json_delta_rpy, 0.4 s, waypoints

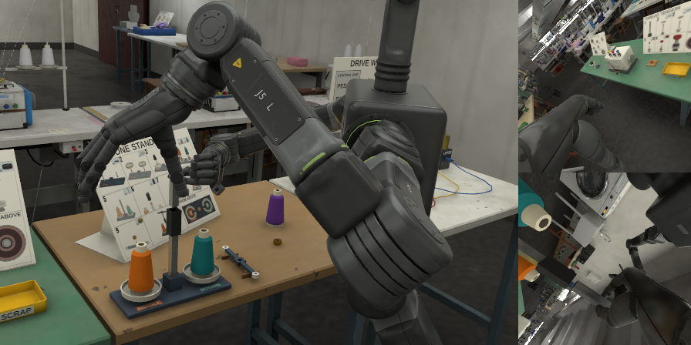R 417 -50 293, 71 71 0, -71 71 0, 3, tips 16 34 124, 16 60 125, 7 45 63, -10 43 56, -22 42 51. L 332 433 452, 0 -1 -100, -96 -29 1, 96, tips 15 12 123, 21 -106 124, 4 -106 125, -13 -107 122, -28 -104 102. Base. Camera 93 1070 711, 12 -94 -32, -99 -15 7

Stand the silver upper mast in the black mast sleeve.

{"right": {"position": {"x": -1.4, "y": 0.7, "z": -4.9}, "rotation": {"roll": -0.1, "pitch": 0.0, "yaw": 0.0}, "grip": 0.00, "thumb": {"thumb_x": 1.7, "thumb_y": 14.9, "thumb_z": -5.0}, "index": {"index_x": 1.9, "index_y": -13.5, "index_z": -4.9}, "middle": {"middle_x": 0.0, "middle_y": 0.0, "middle_z": -0.1}, "ring": {"ring_x": -0.1, "ring_y": 0.3, "ring_z": -0.2}, "little": {"little_x": 0.4, "little_y": 0.0, "little_z": 0.1}}, "left": {"position": {"x": -0.1, "y": 0.1, "z": 0.0}}, "base": {"forward": -0.1, "left": 0.0, "turn_left": 0.0}}
